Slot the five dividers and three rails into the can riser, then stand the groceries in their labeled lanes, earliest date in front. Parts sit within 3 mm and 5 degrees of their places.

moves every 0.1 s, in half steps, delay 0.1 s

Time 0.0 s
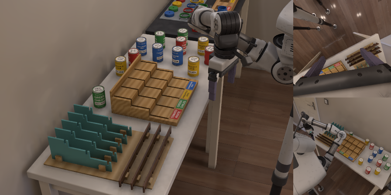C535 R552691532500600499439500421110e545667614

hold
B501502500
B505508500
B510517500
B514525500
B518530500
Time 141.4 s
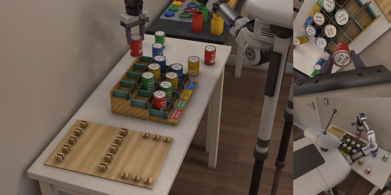C535 R481706646500600500418500442053e558670690

R512502397500508500500
R511504398500508500500e470478461
R512504397500508500500e460496461
R513510399500508500500e450518462
R512520401500508500500
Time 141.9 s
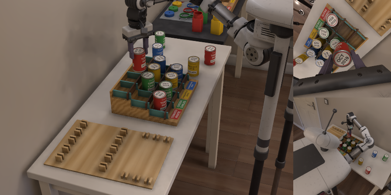C535 R485707617500600500414500449053e548666680

R509540424
R506568460498502501500
R501578489
R500564500
R500538500
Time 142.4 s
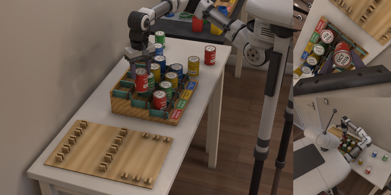C535 R486721604500600500412500452053e540673675

R500514500
R501502502
hold
hold
R500522500
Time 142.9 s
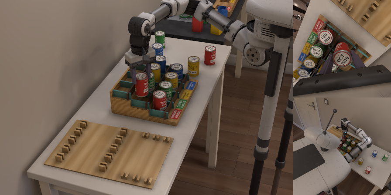C535 R486726604500600500412499452053e540675676

R500544500
R501550502
R501540502
R500522500
hold
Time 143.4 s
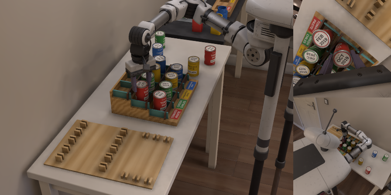C535 R486736604500600500412500452053e539679677

hold
R500502500502500499511
hold
R500502500500500500500
hold
hold
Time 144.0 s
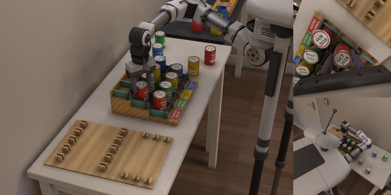C535 R486736604500600500412500452055e539680677

hold
R500484500
R500456500
R507434508
R521424525
